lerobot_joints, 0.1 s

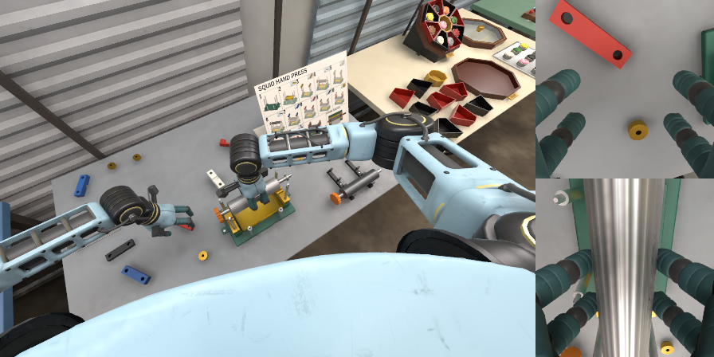R joints 63 22 -92 104 63 -84 63, 368 -18 163, 0 0 -100, 94 34 0, 36, tips 18 -26 130, 19 26 130, -19 26 131, -19 -26 130. L joints 33 66 -72 118 -124 61 -31, 348 227 104, 6 -16 -98, 10 -98 17, 64, tips 18 41 131, 19 -39 131, -19 -39 131, -19 39 132. Torso joints 910. Base. Camera 117 -12 741, 46 -10 -88, -21 -98 0
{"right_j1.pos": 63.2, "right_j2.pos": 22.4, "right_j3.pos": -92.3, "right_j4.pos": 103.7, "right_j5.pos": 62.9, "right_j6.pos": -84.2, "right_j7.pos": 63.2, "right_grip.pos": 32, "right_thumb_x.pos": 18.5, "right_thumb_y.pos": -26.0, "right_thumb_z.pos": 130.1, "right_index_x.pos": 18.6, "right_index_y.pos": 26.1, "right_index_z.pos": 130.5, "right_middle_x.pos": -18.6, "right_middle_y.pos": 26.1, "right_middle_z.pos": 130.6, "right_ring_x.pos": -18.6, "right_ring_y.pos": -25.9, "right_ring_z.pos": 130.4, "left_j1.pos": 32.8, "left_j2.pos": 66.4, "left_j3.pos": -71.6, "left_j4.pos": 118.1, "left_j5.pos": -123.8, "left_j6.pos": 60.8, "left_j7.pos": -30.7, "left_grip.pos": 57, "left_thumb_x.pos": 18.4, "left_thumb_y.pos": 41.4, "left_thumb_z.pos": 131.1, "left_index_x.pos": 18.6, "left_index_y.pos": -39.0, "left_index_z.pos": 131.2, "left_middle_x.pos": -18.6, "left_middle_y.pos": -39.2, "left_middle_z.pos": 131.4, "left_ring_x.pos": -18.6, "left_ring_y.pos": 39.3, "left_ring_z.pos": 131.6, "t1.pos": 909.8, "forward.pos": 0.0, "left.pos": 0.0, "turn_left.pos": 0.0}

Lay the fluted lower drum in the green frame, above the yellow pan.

{"right_j1.pos": 59.8, "right_j2.pos": 21.3, "right_j3.pos": -95.1, "right_j4.pos": 98.8, "right_j5.pos": 59.2, "right_j6.pos": -79.3, "right_j7.pos": 61.6, "right_grip.pos": 19, "right_thumb_x.pos": 18.5, "right_thumb_y.pos": -3.7, "right_thumb_z.pos": 122.9, "right_index_x.pos": 18.6, "right_index_y.pos": -12.1, "right_index_z.pos": 111.6, "right_middle_x.pos": -18.6, "right_middle_y.pos": -12.8, "right_middle_z.pos": 110.6, "right_ring_x.pos": -18.6, "right_ring_y.pos": 11.6, "right_ring_z.pos": 111.7, "left_j1.pos": 33.1, "left_j2.pos": 66.3, "left_j3.pos": -67.9, "left_j4.pos": 115.4, "left_j5.pos": -120.7, "left_j6.pos": 65.0, "left_j7.pos": -11.1, "left_grip.pos": 49, "left_thumb_x.pos": 18.4, "left_thumb_y.pos": 38.4, "left_thumb_z.pos": 131.1, "left_index_x.pos": 18.6, "left_index_y.pos": -38.0, "left_index_z.pos": 131.2, "left_middle_x.pos": -18.6, "left_middle_y.pos": -38.2, "left_middle_z.pos": 131.4, "left_ring_x.pos": -18.6, "left_ring_y.pos": 38.3, "left_ring_z.pos": 131.5, "t1.pos": 910.0, "forward.pos": 0.0, "left.pos": 0.0, "turn_left.pos": 0.0}
